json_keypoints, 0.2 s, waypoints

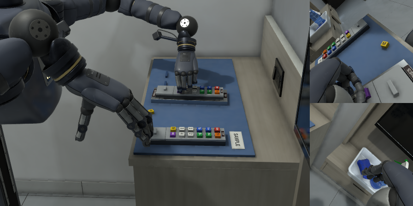R 319 -347 261, 0 0 -100, 100 0 0, 96, tips 15 -12 123, 21 106 124, 4 106 125, -13 107 122, -28 104 102. L 477 261 42, 0 -3 -100, 11 99 -3, 0, tips 18 -40 106, 19 -50 107, 6 -44 71, -10 -40 63, -21 -39 56. Base. Camera 403 -959 643, -1 89 -47, 100 0 -3
{"right": {"points": [318.8, -347.3, 380.8, 260.7, -347.3, 260.8, 376.7, -347.3, 260.8], "thumb": [15.0, -12.1, 123.1], "index": [21.1, 105.7, 124.2], "middle": [4.0, 106.3, 125.3], "ring": [-12.5, 106.7, 121.6], "little": [-28.1, 104.4, 102.2]}, "left": {"points": [476.6, 264.5, 162.2, 477.7, 270.5, 42.0, 475.4, 250.6, 42.6], "thumb": [17.7, -39.9, 105.5], "index": [19.4, -50.4, 106.6], "middle": [6.2, -43.7, 70.8], "ring": [-9.7, -40.2, 62.7], "little": [-20.7, -39.1, 56.3]}, "base": [0.0, 0.0, 0.000]}

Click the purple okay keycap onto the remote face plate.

{"right": {"points": [318.9, -346.8, 380.0, 260.8, -346.8, 260.1, 376.8, -346.9, 260.0]}, "left": {"points": [469.6, 258.9, 173.1, 470.7, 264.5, 52.8, 468.7, 244.6, 53.5], "thumb": [17.7, -33.9, 106.5], "index": [18.4, -59.4, 107.6], "middle": [6.2, -43.7, 72.8], "ring": [-9.7, -40.2, 64.8], "little": [-20.7, -39.1, 58.3]}, "base": [-0.2, 0.0, 0.000]}
